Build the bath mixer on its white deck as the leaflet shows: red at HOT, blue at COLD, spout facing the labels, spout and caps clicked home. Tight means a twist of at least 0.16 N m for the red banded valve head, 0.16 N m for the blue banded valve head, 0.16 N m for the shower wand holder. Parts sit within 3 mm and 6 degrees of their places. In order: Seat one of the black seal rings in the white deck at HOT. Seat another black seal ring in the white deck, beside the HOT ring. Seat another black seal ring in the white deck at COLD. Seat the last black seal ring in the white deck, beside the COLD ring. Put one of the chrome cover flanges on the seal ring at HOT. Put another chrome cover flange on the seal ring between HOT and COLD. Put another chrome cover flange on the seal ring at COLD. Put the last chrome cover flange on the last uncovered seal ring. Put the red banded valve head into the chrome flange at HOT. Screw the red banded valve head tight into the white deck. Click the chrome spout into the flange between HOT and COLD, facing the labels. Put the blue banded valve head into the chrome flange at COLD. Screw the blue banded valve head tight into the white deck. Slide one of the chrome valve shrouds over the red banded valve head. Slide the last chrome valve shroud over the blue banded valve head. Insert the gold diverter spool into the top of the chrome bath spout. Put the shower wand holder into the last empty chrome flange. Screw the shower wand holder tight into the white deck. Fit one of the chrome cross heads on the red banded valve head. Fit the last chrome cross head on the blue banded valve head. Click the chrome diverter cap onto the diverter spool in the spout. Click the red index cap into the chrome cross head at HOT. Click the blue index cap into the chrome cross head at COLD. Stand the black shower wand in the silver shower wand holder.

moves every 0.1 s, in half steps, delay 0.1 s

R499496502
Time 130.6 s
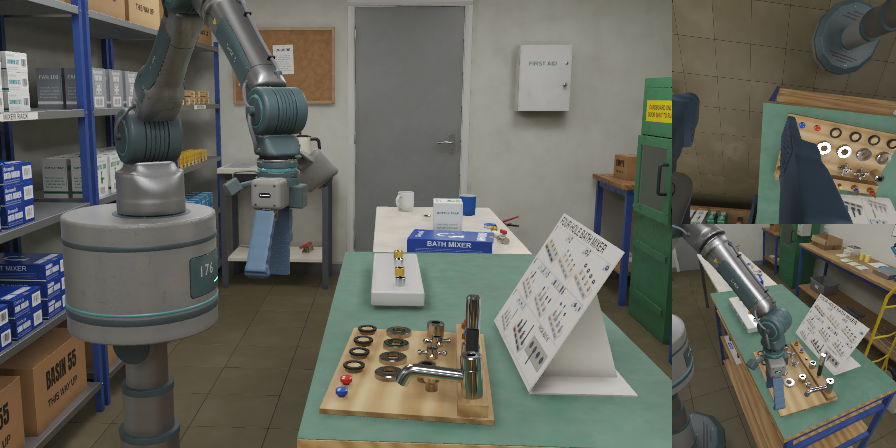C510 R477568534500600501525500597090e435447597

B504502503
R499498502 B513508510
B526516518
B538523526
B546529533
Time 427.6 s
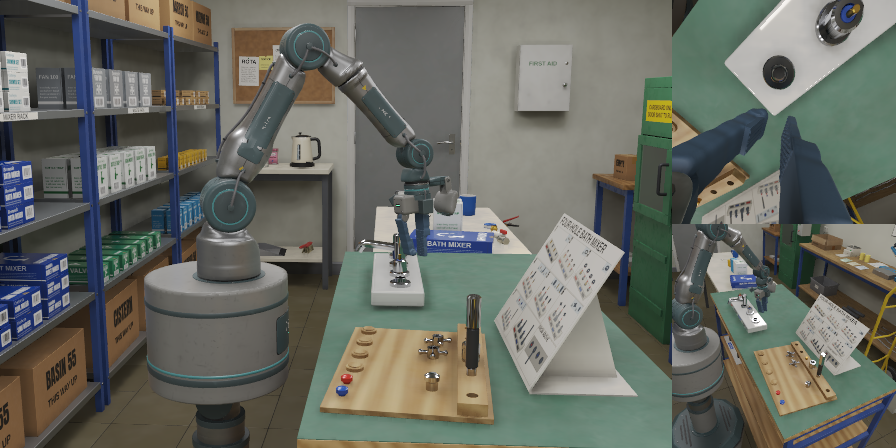C510 R555597694507600496587496550022e482469683

R513496385502500497500
R511498387503500499500
R513498388503500499500
R514498386
R514496386501500498500
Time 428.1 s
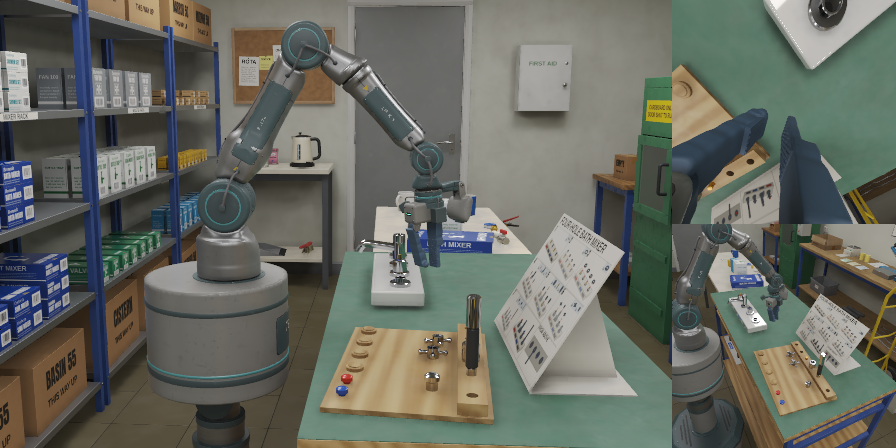C510 R559597664508600500586493550022e483470670

R513498388503500499500
R513500388503500499500
R513498388501500498500
R512498390501500498500
R513500390501500498500
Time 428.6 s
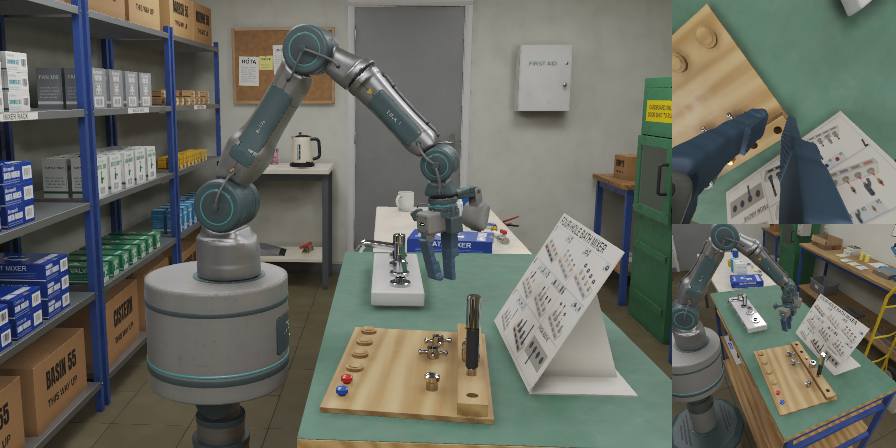C510 R563597635509600503586491550022e487473656

R515504389503500499500
R514510391503500499500
R513516392501502498500
R512526399
R509532408
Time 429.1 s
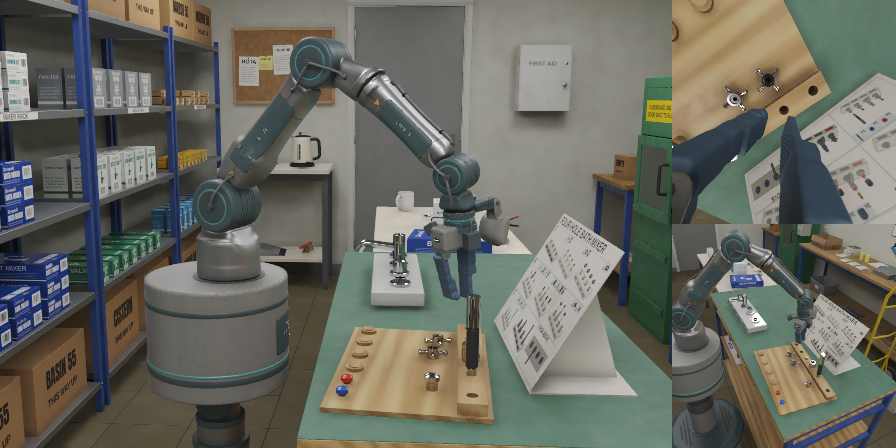C510 R567601606510599506586488549022e493482641

R506528432498500499500
R505520459
R500508484
R499502497
R499496502
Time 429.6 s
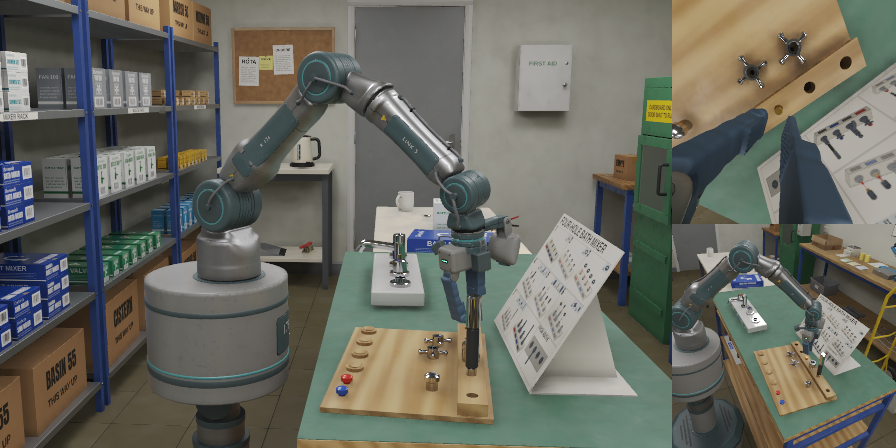C510 R568606596510599506586488549022e496488634

hold
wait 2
R498496503
R497496505
hold
R498498503
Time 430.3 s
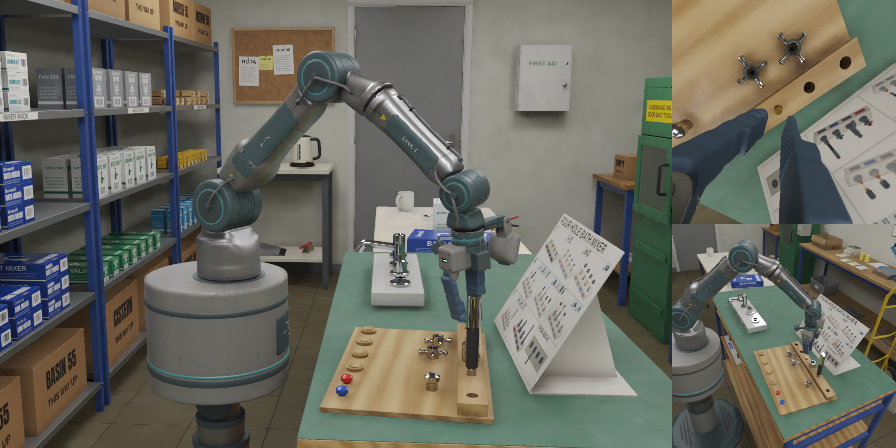C510 R568606596510599506586488549022e496488634

hold
R499498502
R501510503
R503532506
R506550510
R504556509
R502548505
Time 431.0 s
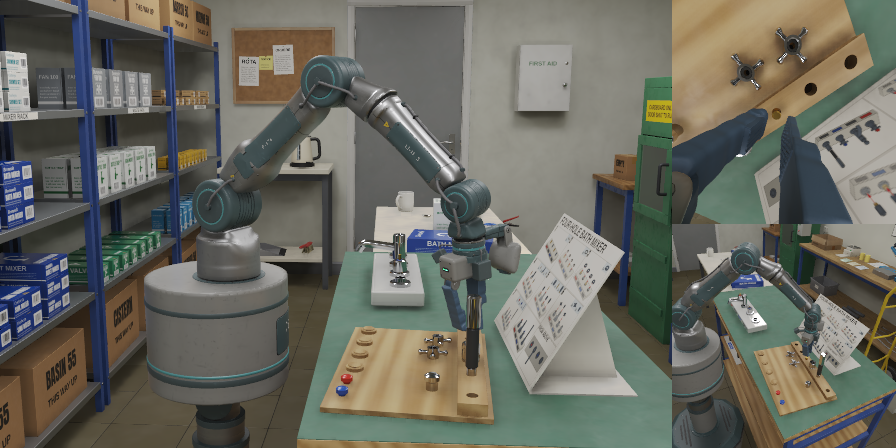C510 R569614597510599506586489549022e500492633

R498536503501500498500
R496520502
R493510501
R494500499
hold
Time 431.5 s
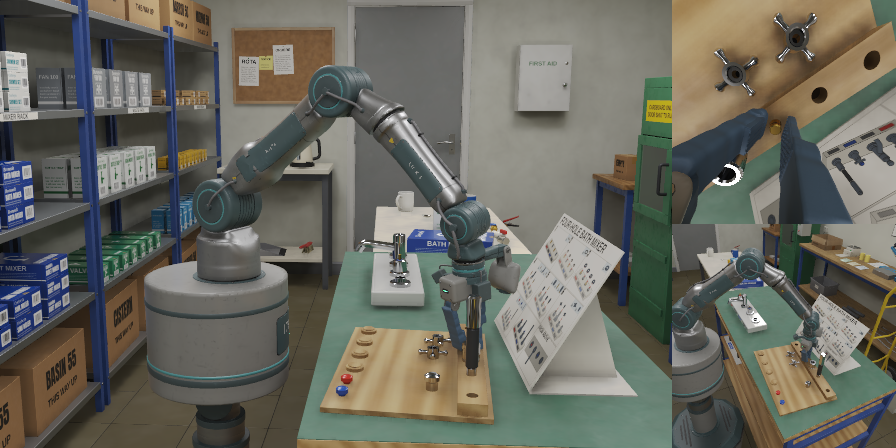C510 R569621597511599506586488549022e502495631

hold
hold
R499498502500498500478
hold
hold
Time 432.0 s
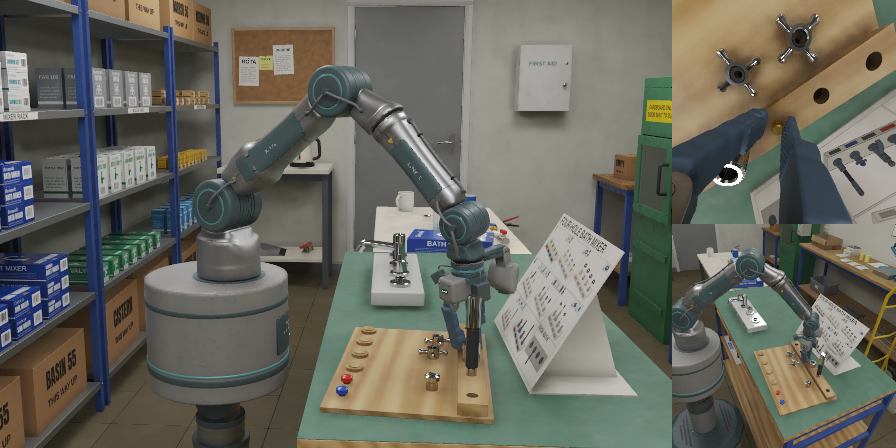C510 R569621597510599507586488550020e502495631

hold
hold
hold
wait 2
R496482502
R496464502
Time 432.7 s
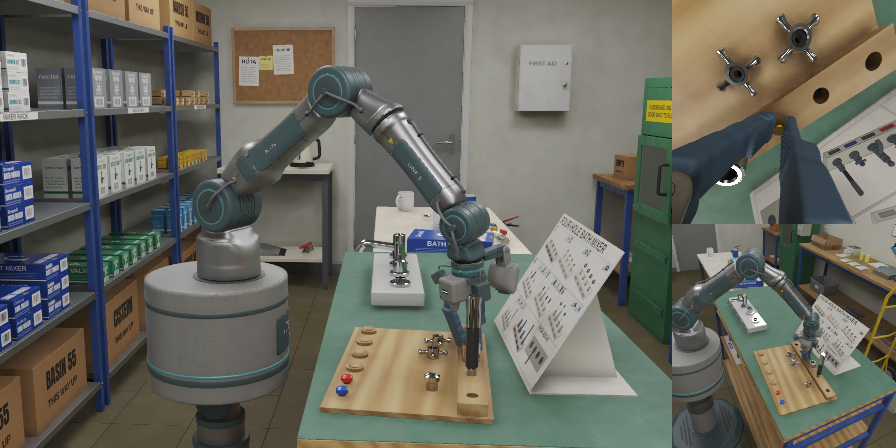C510 R569621597511599507586487550012e501494631

R497448510
R494448522
R491450552
R488456585
R486466605
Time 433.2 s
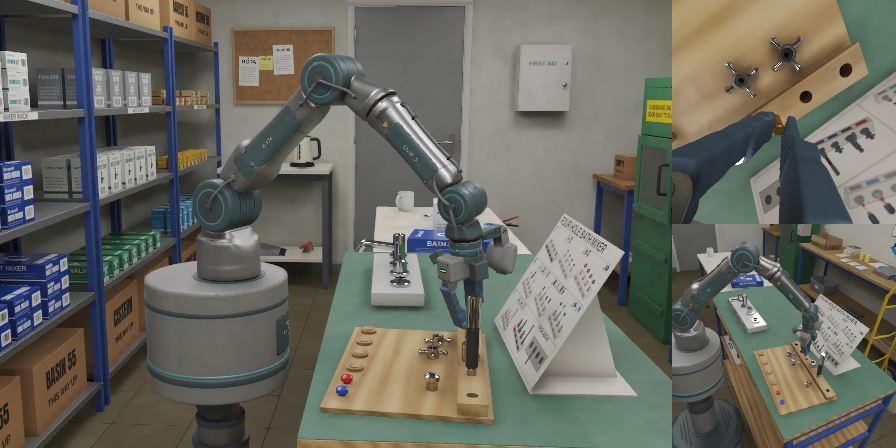C510 R568610604511599506586488550012e496485639

R483472610
R483478610
R483478610
R482478612
R482478612
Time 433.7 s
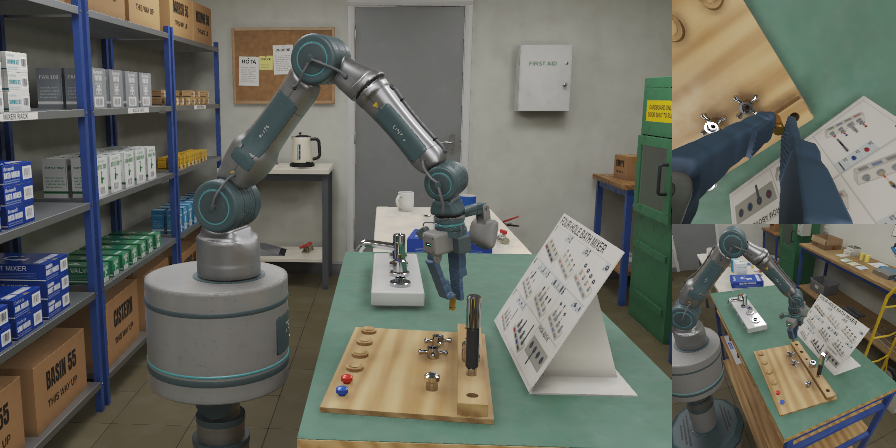C510 R564604633511599506586488550012e490475655

R484478613
R485478611
R482478612
R482478612
R482480612
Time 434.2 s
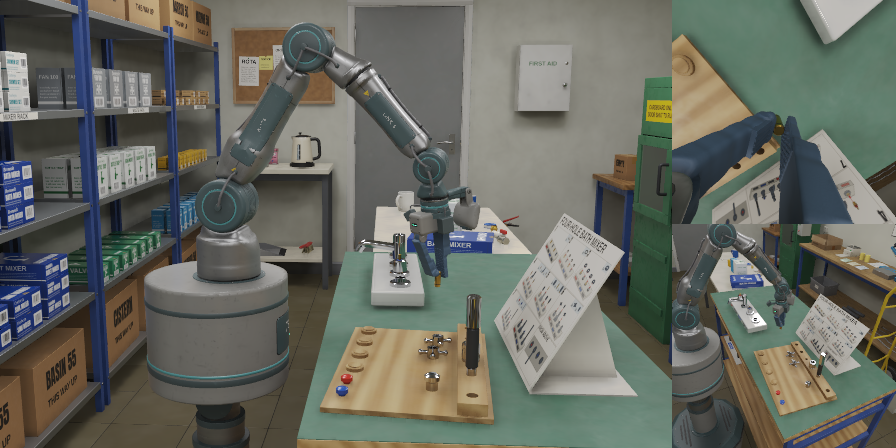C510 R559599662511599505586488550012e483470668

R485480611
R483478610
R483478610
R483478610
R483480610
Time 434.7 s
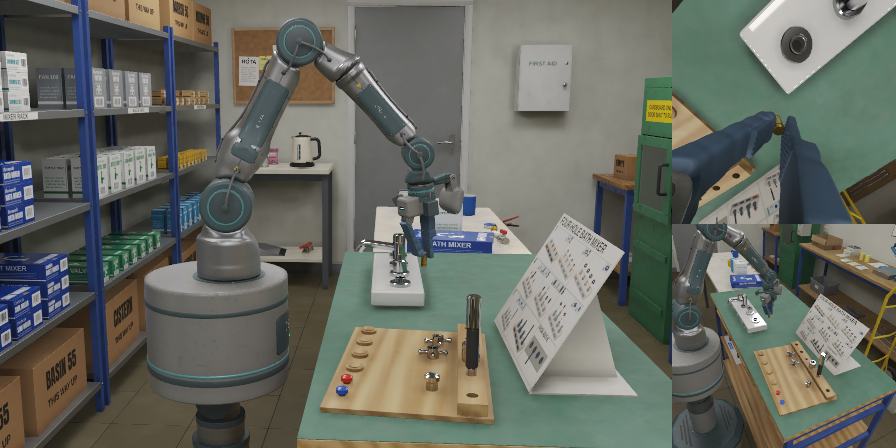C510 R555594690511599505586488550012e477467680

R483480610
R485478611
R485478611
R483478610
R483478610
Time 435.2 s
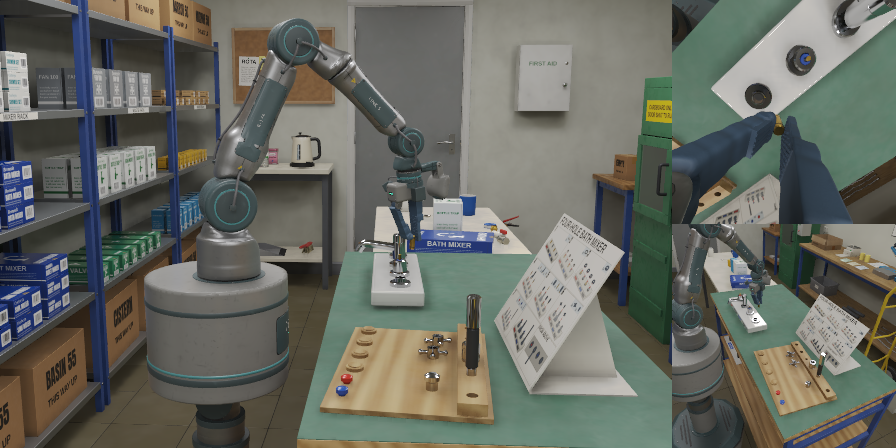C510 R550589719511599505586488550012e474467690

R483478610
R483480610
R484480608
R483480606
R484480597
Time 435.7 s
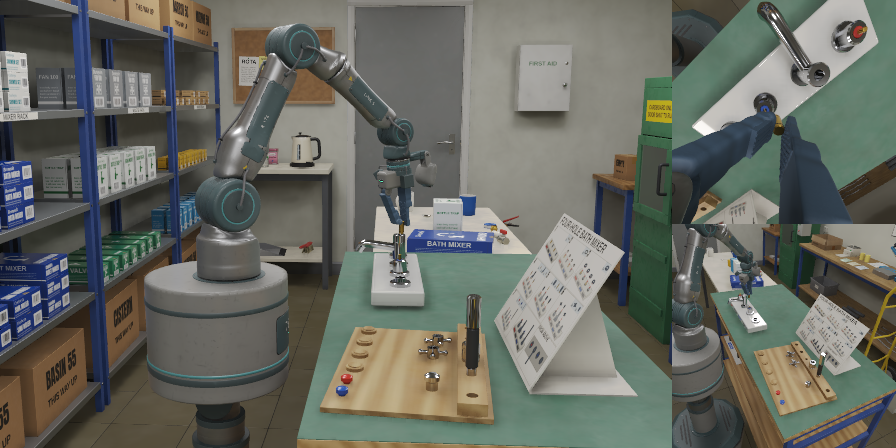C510 R546584748511599505586488550012e474469701

R488484574
R492488546
R495494520
hold
hold
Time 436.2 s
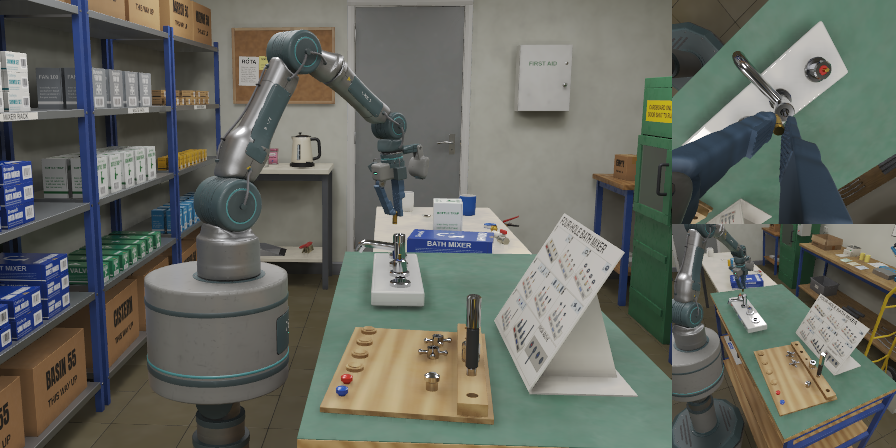C510 R544582762511599505586488550012e474471706

hold
hold
hold
R499496495
hold
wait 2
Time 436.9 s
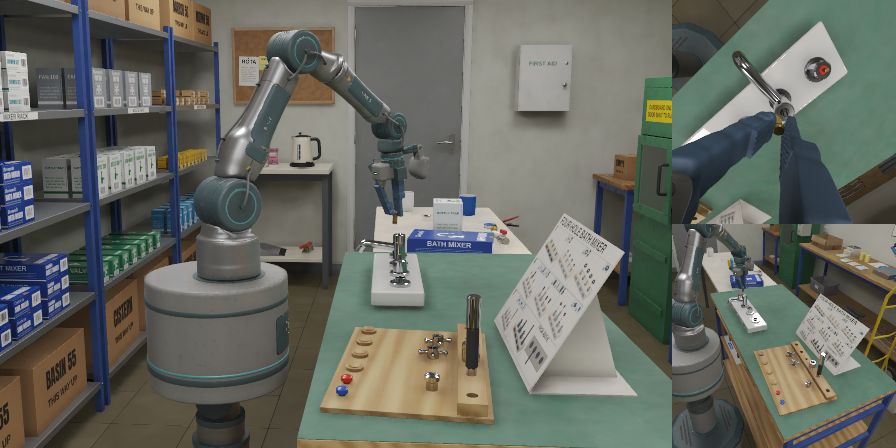C510 R544582762511599506586488550012e474471705

R509514505
R517530510502502501500
R516536509
R507526504
R500518500
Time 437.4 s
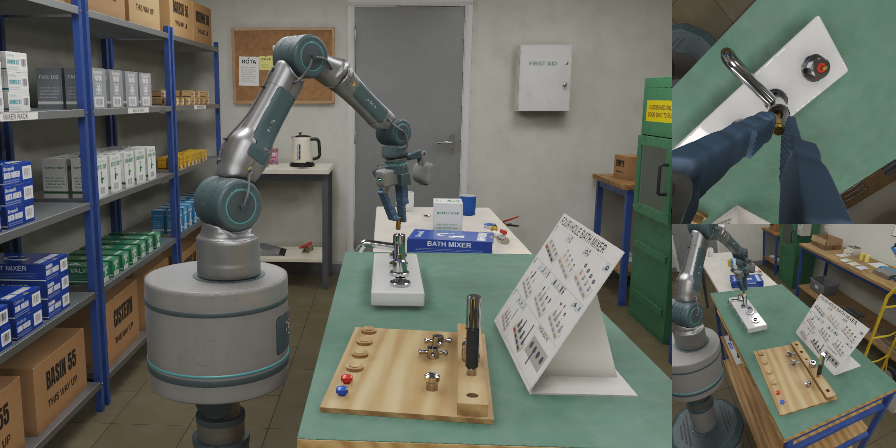C510 R547588764510599506587489549012e479474709

R497516498
R497518498
R496524495
R496524495
R496514495
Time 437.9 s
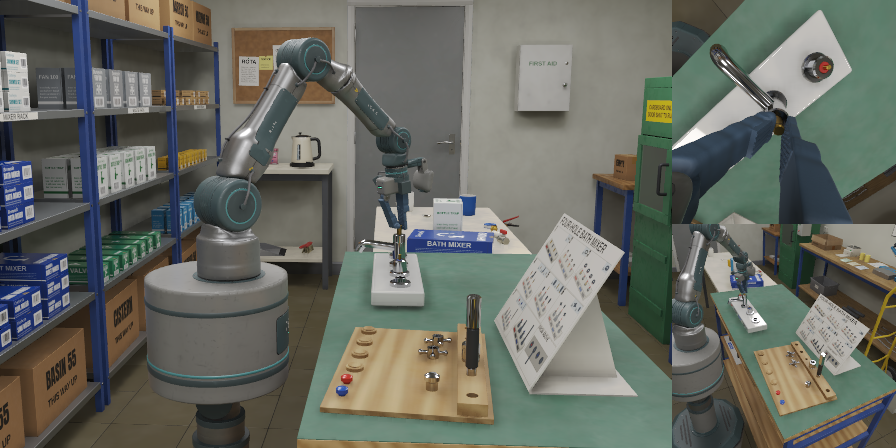C510 R548594764510599507586488549012e481476710

R496506495
hold
hold
hold
R496498495498500499510
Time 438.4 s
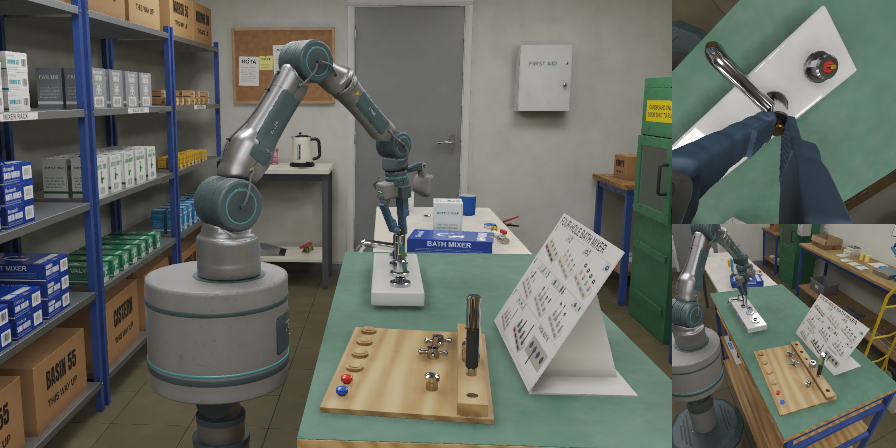C510 R548595764510599507586488549012e481476710

R496498495498500499506
hold
hold
R497498498
hold
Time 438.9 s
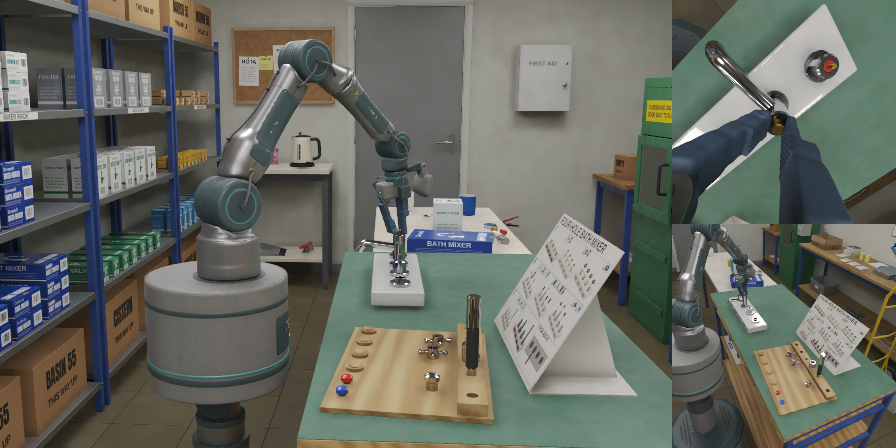C510 R548595764511599506586487549018e481476710

hold
hold
R498478499
R499458493500498500525
R503448463502488501500
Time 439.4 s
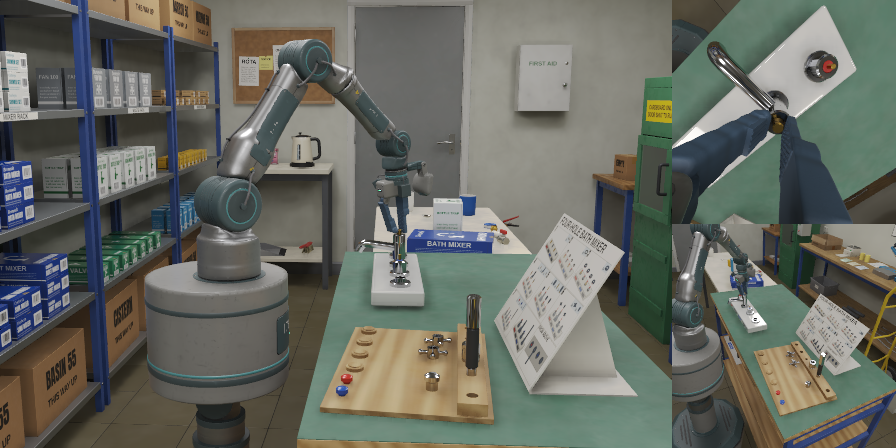C510 R548591763511599506586488549018e480475709

R504454424499480502500
R508470395499474502500
R508484385498470503500
R507494380498468503500
R507498380496468502500
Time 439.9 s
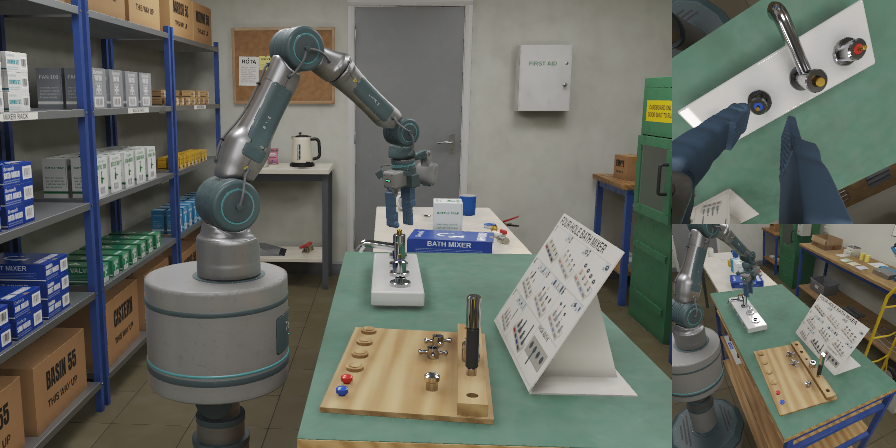C510 R550585738507599508572490568043e476469695

R507498380497468500500
R508498380496468501500
R509496379496468501500
R507498378496468501500
R507498379496468500500
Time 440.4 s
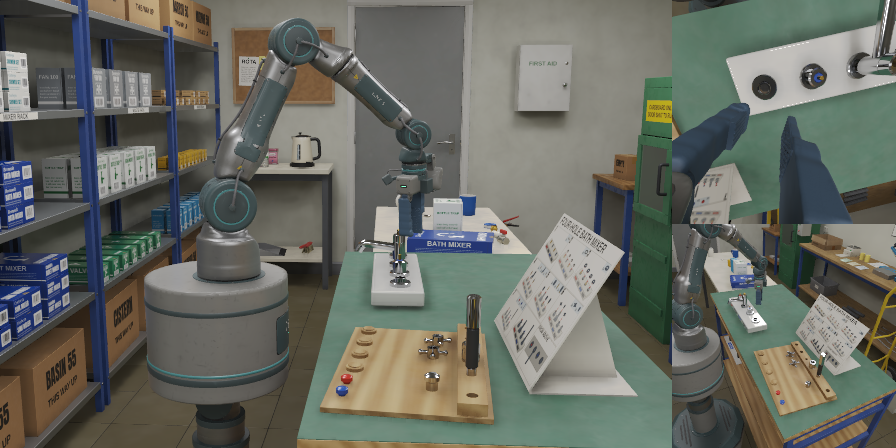C510 R552585707504600508549491587043e475466683

R507498379496468500500
R507498378495468503500
R508498378494468502500
R508500378496468499500
R507498379496468499500
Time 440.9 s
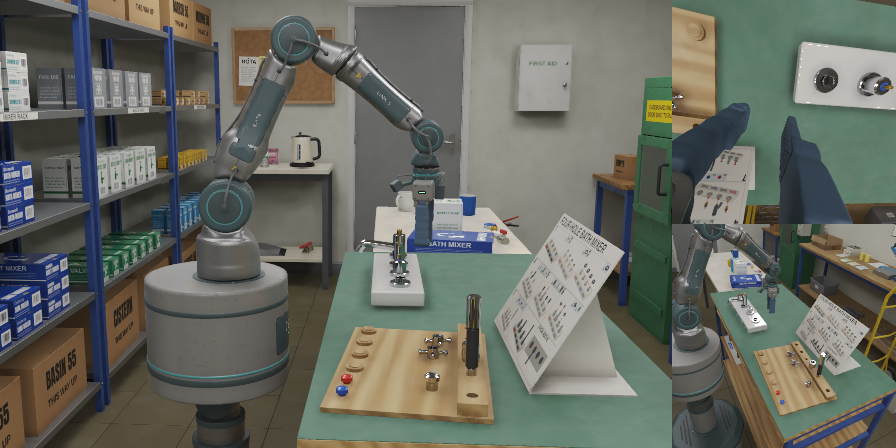C510 R555585676501600507521493597043e476466673

R506498380494468501500
R509498379494468501500
R508500379494468501500
R507498380494468498500
R508498380494468498500
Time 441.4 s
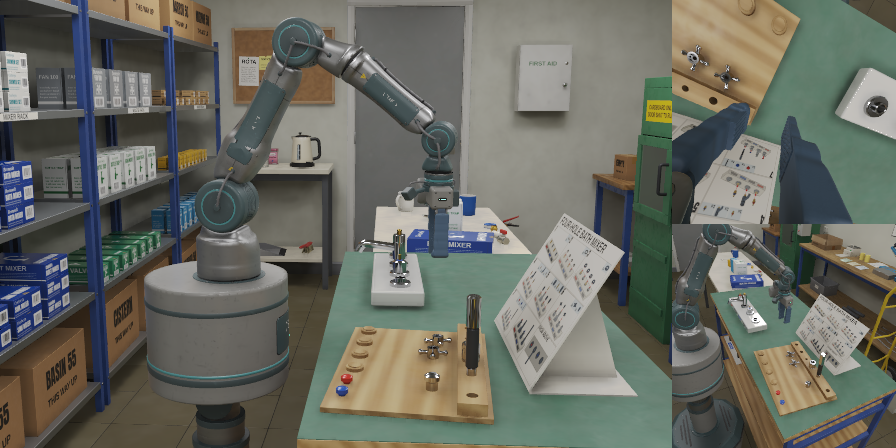C510 R557585645500600504492496600043e480469662

R510498380494468500500
R509500380496468501500
R510500380496468499500
R509506380494470498500
R509512383494474498500
